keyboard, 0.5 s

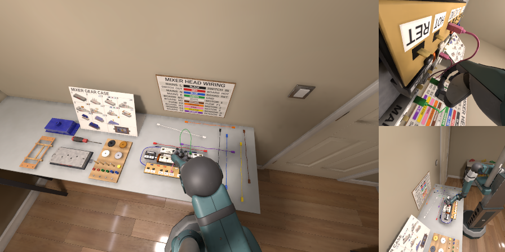R -38 802 345, 29 34 90, -95 -3 32, 0, tips 20 44 107, 22 55 108, 7 45 63. Base. Head 82 58. Camera 931, 0 85 53, 100 0 0

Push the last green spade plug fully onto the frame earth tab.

> f3 thumb 2 9 -8 index 3 -8 -8
